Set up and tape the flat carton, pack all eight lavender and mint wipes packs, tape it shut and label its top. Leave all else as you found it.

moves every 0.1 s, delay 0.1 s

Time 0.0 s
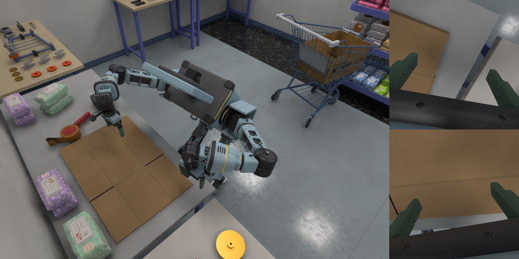C547 R390739469500600501425499566110e384699544 L494751396500600500575500434110e570709393

hold
R500499500 L500499500
R500495500e499503499 L500495500e499502499
R500490500e498503498 L500490500e498502499
R500487501e499499498 L500487500e499497499
R501483501e500495498 L500483501e498494500
R501480500e500494496 L500480501e497493500
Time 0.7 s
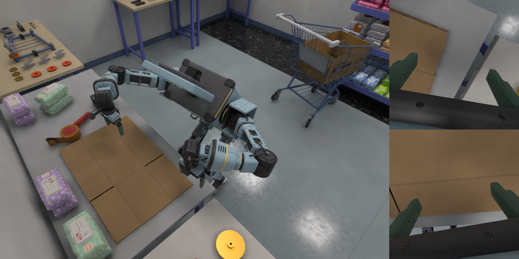C547 R391734469500600501425499566110e384698543 L494746396500600500575500434110e569708392

R500477500e501490497 L500478500e498489501
R500478500e502486498 L500478499e499486502
R500481500e502487498 L500480500e499487501
R500481500e502487498 L500481500499500500500e499487501
R499481500e502486499 L500481500e499486502
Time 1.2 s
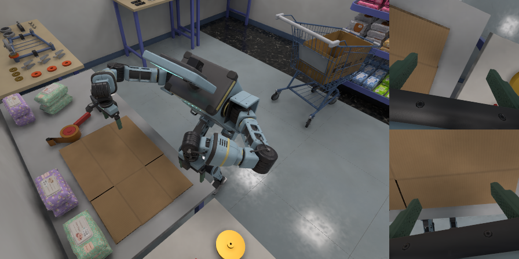C547 R391721469500600501425499566110e385691541 L495732397500600499575500434110e568700393

R500482500e502487499 L500482500e499487501
R500484500e501488499 L500484500e499487501
R500481500e502486499 L500481500e500485501
R500481499499500501500e502485499 L500481500e499485502
R500484500e501487499 L500484500e500487501
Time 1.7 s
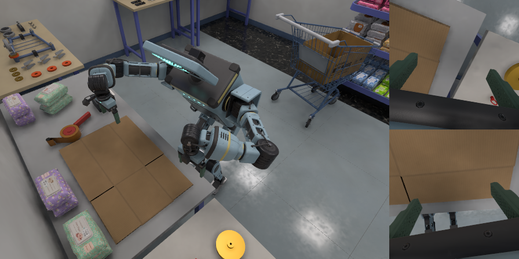C547 R391711469499600500425499567110e386684541 L495722397500600499575499434110e567693394

R500482500500500500500e501485498 L499482500e500485501
R500478500e502482498 L499478500e500482501
R500477500e503481498 L500476500e499481502
R500478500e503482499 L500478500500500500500e500483502
R500482500e502485499 L500482500e500486502
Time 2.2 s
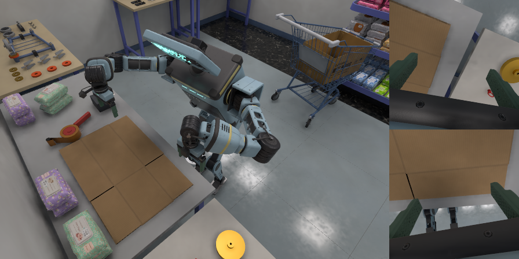C547 R391700469499600500425499567110e387674540 L494712397500600499575499434110e566683395

R500479500e503483499 L500479500e499483503
R500476500e504480499 L500476500e500480503
R501477501e504480500 L500478500500500501500e500479504
R500477501e504480500 L500478500e501479504
R500477500e505479500 L500477500e500478504
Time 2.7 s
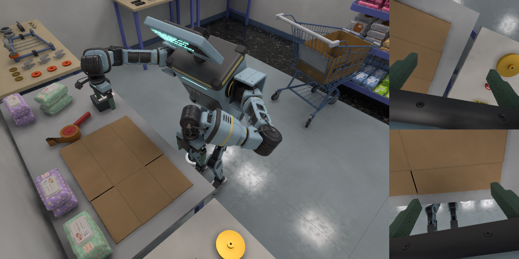C547 R391688469499600500425499567110e389664539 L494700397499600499576500434110e566672397

R500480500499500501500e505481500 L500479500e500481504
R500480500e505481501 L501480501499500500500e500481505
R500477500e507478500 L500477500e500478506
R501479500e508479500 L500479500e500479507
R500479500e509479500 L500479500e500479508
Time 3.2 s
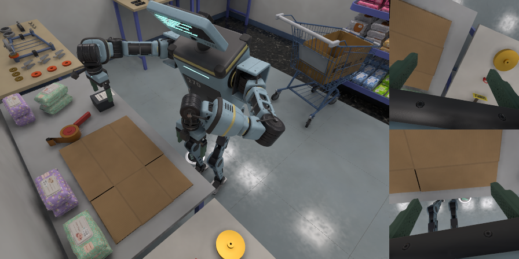C547 R391675469498600499425499567110e393653539 L495686397499600498576500434110e566661400

R500479500e511479500 L500479500e500479509
R500482500e512481500 L500482500e500480510
R500486500e514483499 L500486500e499482511
R500491500501500499500e515485499 L499490500501500499500e499485512
R499495499e512491498 Le498492509
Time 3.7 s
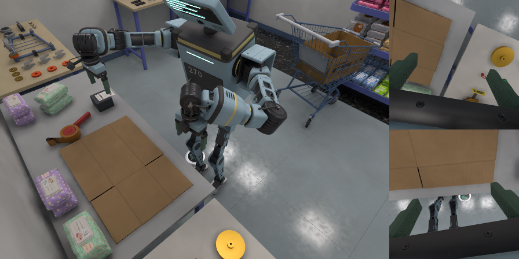C547 R391666469499600499425499567110e400642539 L495678397499600498576500434110e566651405

R499502499501500499500e507501496 L499501499501500499500
R499505499e501505496 L500504499e497506500
hold
hold
hold
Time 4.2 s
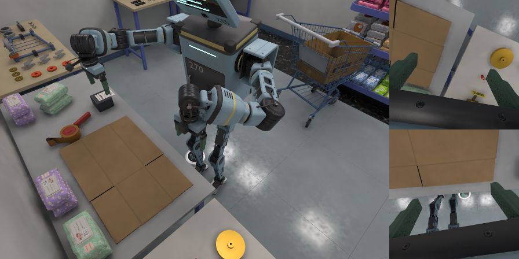C547 R390667468500600501425500567110e401643538 L494679396501600500576500435110e565652406

hold
R502501508498485503500e494495516 L519502504497512502500e528494500
R504503517497471505500e488490533 L539505507494524504500e556489501
R507501522496466506500e488486540 L549504510492528505500e564494505
R508504522496466506500e490487539 L549506511492528504500e560502510
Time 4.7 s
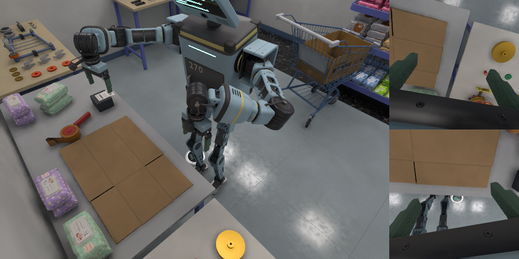C547 R392668474495600496407496537110e398639549 L508680399495600493554497416110e584649407

R506504520497466507500e493493535 L545506510492527503500
R504505519498466507500e494501531 L541506508492525502500
R505505519498466508500 L526503505495516501500
R506504521499466509500
R505503521500467510500
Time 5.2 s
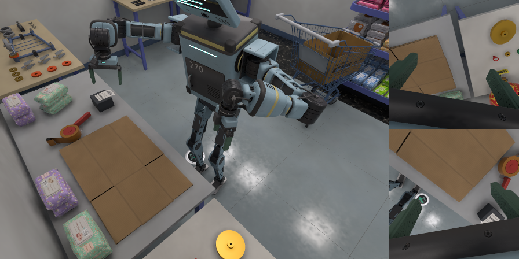C547 R395671484487598486403484479110e394640567 L525683402487598485522488403110e606651414

R504504519500467510500
R505505519500467510500
R506504519501469510500
R504501512501481507500
R501500504500494502500
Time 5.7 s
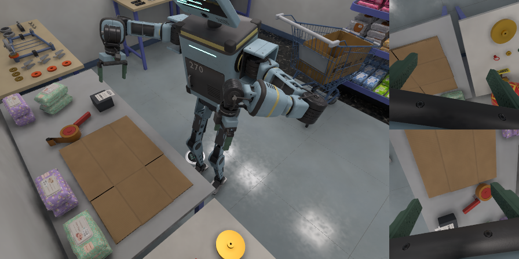C547 R398674495480595477436469430110e394643580 L525682403487598486522489403110e605651414

hold
hold
R500499500500500500500
hold
hold
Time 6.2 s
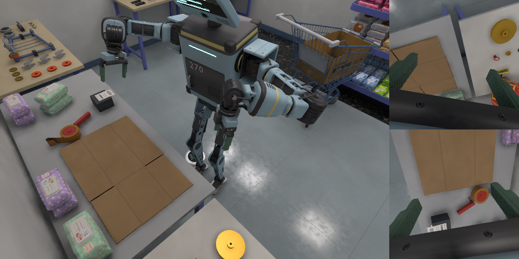C547 R398674495480595476438469428110e394643581 L525682402487598486522489403110e605651414

L500499500
hold
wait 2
B501499498
B503498492
L500500500 B507496483
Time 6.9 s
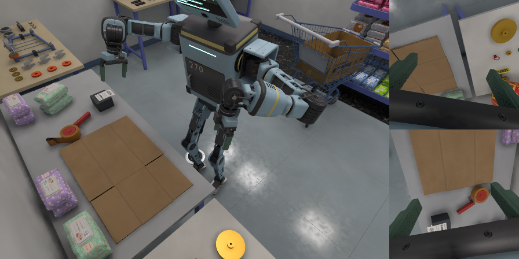C547 R398673496479595477437469429110e394643582 L523682402487598486521489403110e603651413

B511493474
B515490465
B518487457
B521485450
B523483443
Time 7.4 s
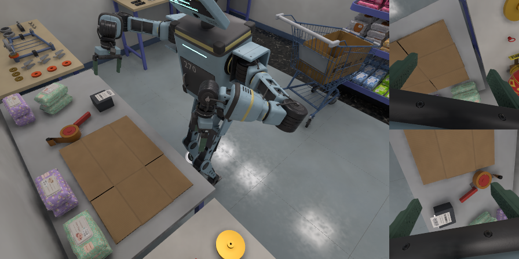C547 R383673513476595480427469439110e392643598 L494682402485598488507489401110e576651401

B526482437
B528480432
B529478428
B531477424
B532477422
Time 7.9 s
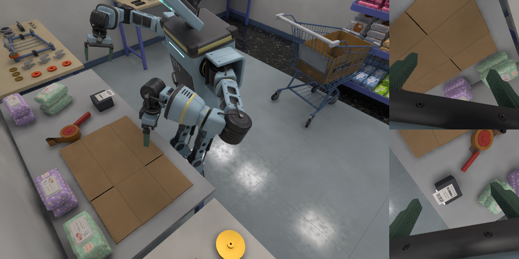C547 R364673548472595487414469460110e395643628 L442682412483598492481489402110e520651389

B532476420
B532475419
B532476419
B532476421
B531477424
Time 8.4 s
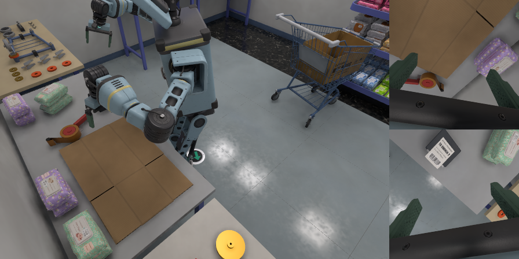C547 R354673598469595497405469491110e408643660 L382682443481598498450489414110e454651395

B530478427
B527480432
B525482437
B523484444
B521486450
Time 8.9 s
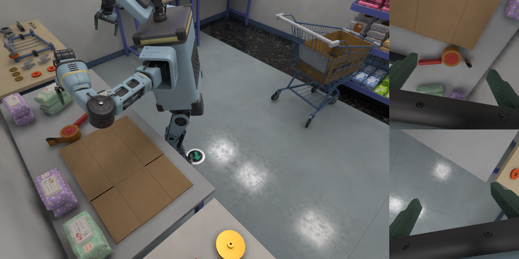C547 R357673632469595504406469512110e426643683 L350682475481598502432489428110e404651414

B517488458
B514490466
B511493475
B507495483
B503498491
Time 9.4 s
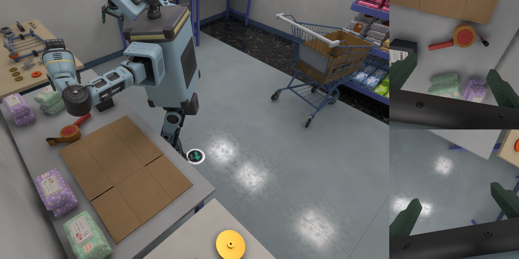C547 R361674649470595507408469523110e436643692 L336682495481598505424489436110e382651428

hold
hold
hold
hold
hold
